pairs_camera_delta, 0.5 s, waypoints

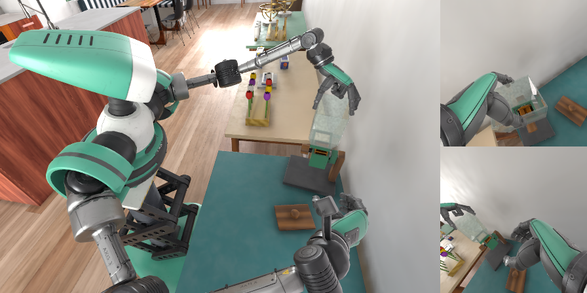R 259 125 517, 4 -27 96, 100 -4 -5, 46, tips 15 16 125, 21 77 125, 4 77 125, -12 78 122, -28 80 109. L 358 -123 705, -4 88 46, -92 -22 33, 89, tips 14 2 125, 24 -104 125, 6 -101 125, -10 -43 56, -22 -41 51. Base. Camera 1512, -8 -72 -69

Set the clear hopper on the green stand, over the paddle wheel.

R: position x=-1 y=+0 z=+0 grip=-1 thumb thumb_x=+0 thumb_y=+0 thumb_z=-1 index index_x=+0 index_y=+0 index_z=+0 middle middle_x=+0 middle_y=-1 middle_z=+0 ring ring_x=+0 ring_y=+0 ring_z=+0 | L: position x=+3 y=+8 z=+8 rotation rx=+0.1 ry=+0.0 rz=-0.5 grip=-15 thumb thumb_x=+1 thumb_y=-20 thumb_z=+2 index index_x=-1 index_y=+9 index_z=+2 middle middle_x=+0 middle_y=+12 middle_z=+1 ring ring_x=+0 ring_y=+0 ring_z=+0 little little_x=+0 little_y=+0 little_z=+0 | base forward=+0 left=+0 turn_left=+0.0
